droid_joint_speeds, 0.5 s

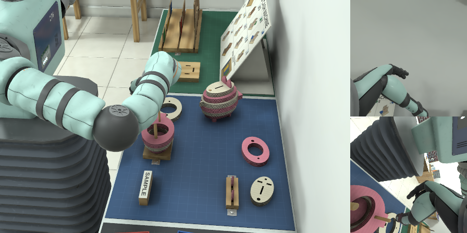R joints 75 39 -75 108 130 -66 -79, 332 37 146, 17 41 -90, -93 37 -1, 28, tips 12 11 105, 12 66 105, 5 37 60. L joints 17 90 23 112 121 -54 78, 459 308 517, 30 -85 -44, -95 -25 -17, 81, tips 13 10 103, 18 -89 104, 3 -89 105. Torso joints 280. Base. Camera 519 -980 877, -8 79 -61, 100 9 -2

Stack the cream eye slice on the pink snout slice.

[0.21, -0.33, -0.13, -0.07, -0.87, 0.66, 0.95, 0.64, 0.000, 0.000, 0.000, 0.000, 0.000, 0.000, 0.000, 0.000, 0.003, 0.00, 0.00, 0.00, 0.00, 0.00, 0.00, 0.00, 0.00, 0.000, 0.000, 0.000, 0.000, 0.000, 0.000, 0.000, 0.000, 0.000, 0.000, 0.000, 0.000, 0.000]
